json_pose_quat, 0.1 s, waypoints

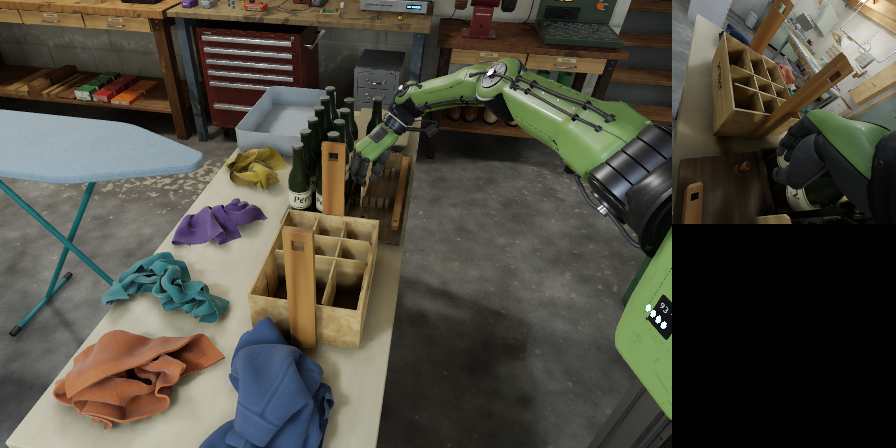R 297 -712 154, 14 -12 -98, 88 48 7, 16, tips 15 31 124, 23 63 125, 6 63 125, -10 40 66. Base. Camera 516 248 773, -11 -78 -61, -99 14 1
{"arm": {"position": [0.297, -0.712, 0.154], "rotation": [0.088, 0.511, 0.855, -0.015], "gripper": 0.016, "thumb": [0.015, 0.031, 0.124], "index": [0.023, 0.063, 0.125], "middle": [0.006, 0.063, 0.125], "ring": [-0.010, 0.040, 0.066]}, "base": [0.000, 0.000, 0.000]}

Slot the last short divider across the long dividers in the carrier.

{"arm": {"position": [0.292, -0.743, 0.157], "rotation": [0.082, 0.571, 0.816, -0.052], "gripper": 0.017}, "base": [0.000, 0.000, -0.001]}
